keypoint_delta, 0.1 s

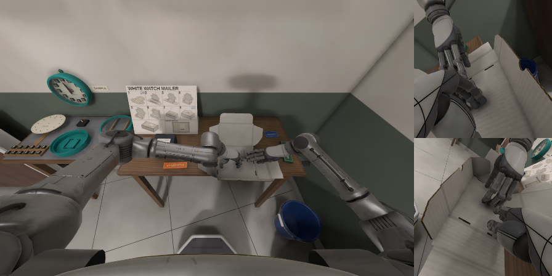R 326 664 388, 0 100 0, -98 0 20, 38, tips 30 104 101, 29 155 105, 5 163 114, -19 155 106. L 123 660 377, 1 100 1, -99 1 -14, 70, tips 12 -8 134, 25 -94 135, 7 -94 135, -11 -94 131. Base. Head 0 49. Camera 1479, 0 75 66, 100 0 0

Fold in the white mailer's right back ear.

R525492499495500502504500498t500501499i501500500m499499499r500499502 L498509500517500502487499498t502489500i500500500m499501501r500500500 B500500500
